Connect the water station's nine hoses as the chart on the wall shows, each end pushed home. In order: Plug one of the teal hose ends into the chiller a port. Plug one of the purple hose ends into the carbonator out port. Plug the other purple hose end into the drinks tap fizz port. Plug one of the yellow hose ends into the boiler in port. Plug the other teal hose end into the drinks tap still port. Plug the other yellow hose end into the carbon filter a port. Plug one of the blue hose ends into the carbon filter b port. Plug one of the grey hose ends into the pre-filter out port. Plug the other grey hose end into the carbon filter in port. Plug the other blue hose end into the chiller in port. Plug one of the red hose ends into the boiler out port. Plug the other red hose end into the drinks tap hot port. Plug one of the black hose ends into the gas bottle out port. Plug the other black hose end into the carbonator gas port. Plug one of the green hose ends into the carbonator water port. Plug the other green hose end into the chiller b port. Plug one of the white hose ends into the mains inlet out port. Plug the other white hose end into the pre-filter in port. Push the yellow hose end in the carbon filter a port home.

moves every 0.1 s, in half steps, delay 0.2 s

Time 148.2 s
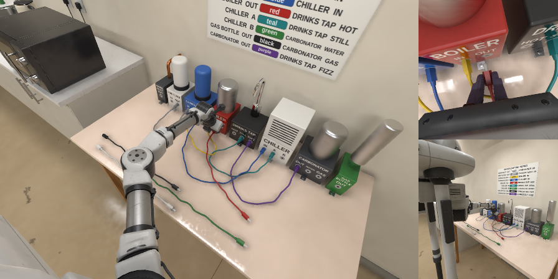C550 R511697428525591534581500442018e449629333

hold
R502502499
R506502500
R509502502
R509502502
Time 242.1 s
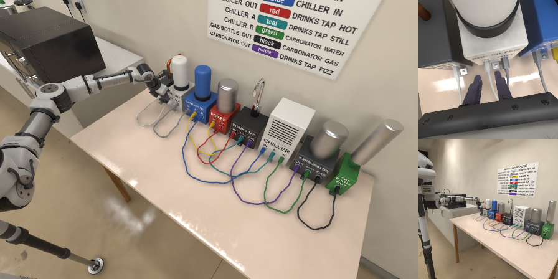C550 R441683476524590535583500444028e358620398

hold
hold
R482470472498500501540e468470490
R462440444498500501540e439454481
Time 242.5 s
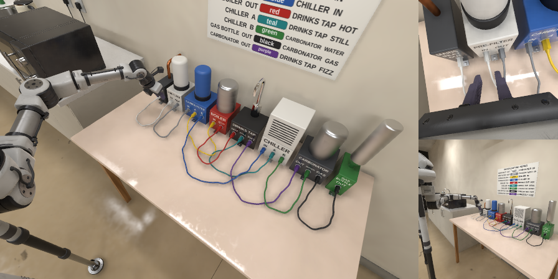C550 R437677471524591535583500444028e351616397

R454436438500502500540e431454475
R462458444500502500540e441468474
R472480458498500501540e457480480
R480494470498500501527e472490487
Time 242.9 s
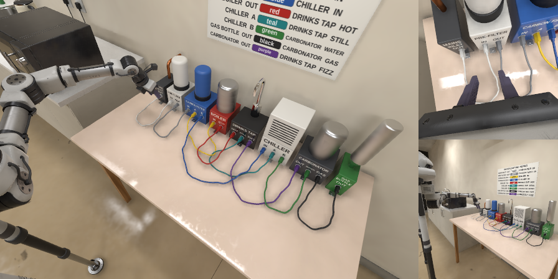C550 R432669464524591535583500444042e342609393

R490500484
hold
R500500500
hold
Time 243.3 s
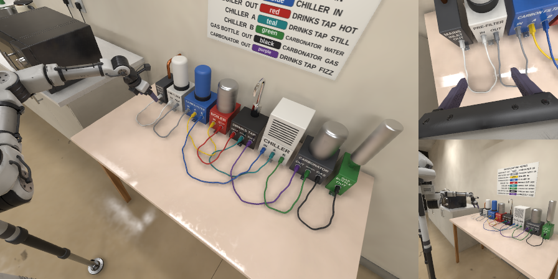C550 R427665456524591535583500444090e335606390

R502500499500500500460
R516508500500500500460
R537516498500500500460
R564526499500500500460
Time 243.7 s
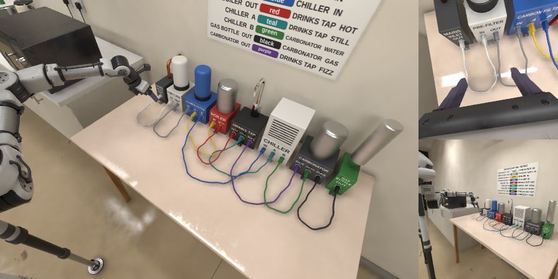C550 R427665456524591534583500444089e335606390

R586532497500502500461e573512526
R605538497
R613540496
R615546496502500499500
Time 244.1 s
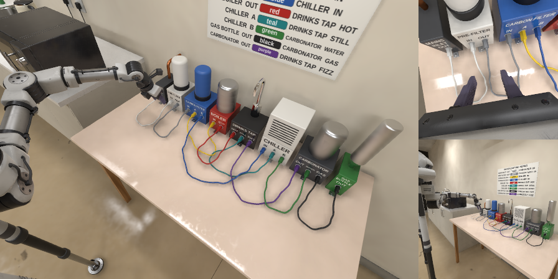C550 R442671455524591534582500443050e345609394

R613546496502502499500e607530513
R603544497e599526504
R589538499e589524499
R564532499
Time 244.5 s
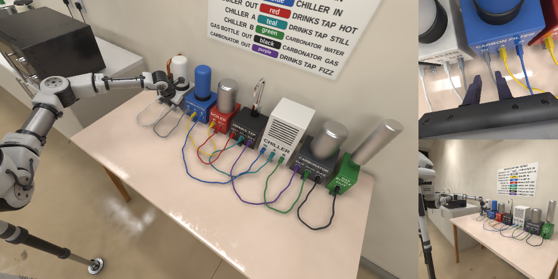C550 R466681455524591534582500442029e367615398

R541524499
R518514499
hold
hold
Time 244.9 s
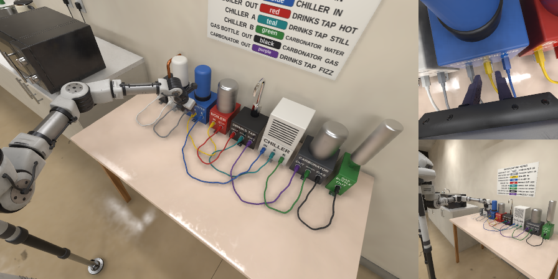C550 R478687454524591534582500442029e382620398

R505512509
R509526516
R510536516
R508536514
